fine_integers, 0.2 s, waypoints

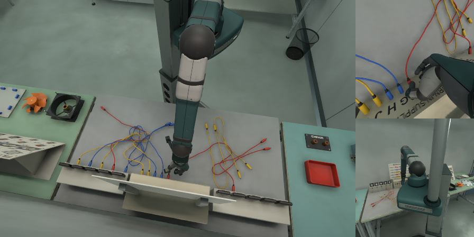R 352 -506 68, -17 -70 -69, 47 56 -68, 14, tips 17 26 107, 17 67 108, 7 43 74. Base. Camera 490 -578 943, -33 30 -90, 70 72 -1
35212,-50606,6754,8052,27409,-12155,1417,1724,2626,10680,1713,6742,10796,652,4344,7396,0,0,0

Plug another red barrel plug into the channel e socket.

34124,-48854,8754,9984,27138,-11915,1474,1707,2574,10684,1661,6770,10786,651,4347,7409,-35,-1,0
